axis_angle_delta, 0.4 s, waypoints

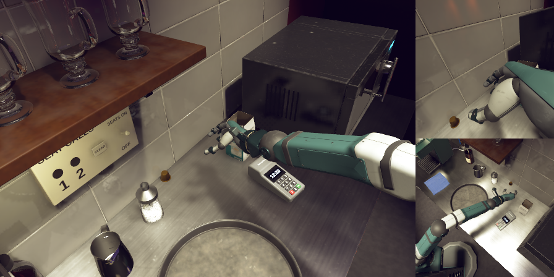R 507 -675 164, 79 -26 -55, -28 -96 4, 41, tips 15 9 124, 15 85 126, 6 44 74. Camera 570 9 743, -6 -77 -64, -99 14 -7

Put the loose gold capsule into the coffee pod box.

position: 12.2 -1.5 -7.2; rotation: -0.08 -0.99 0.15 14.2; thumb: 0.0 0.0 0.0; index: 0.0 0.0 0.0; middle: 0.0 0.0 -0.1
